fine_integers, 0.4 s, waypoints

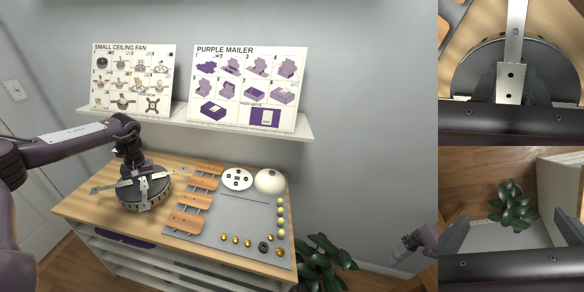R 433 -358 1056, 0 0 -100, 0 100 0, 110. L 500 479 959, 0 0 -100, -62 79 0, 35. Base. Head 19 34. Camera 139 29 1493, 78 26 -56, 32 -95 0
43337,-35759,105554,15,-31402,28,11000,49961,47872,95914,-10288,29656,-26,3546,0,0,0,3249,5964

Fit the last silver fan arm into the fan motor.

43413,-35772,105501,12,-31407,25,11000,48423,48541,94542,-10296,29699,-13,47,-2,0,-2,3250,5969
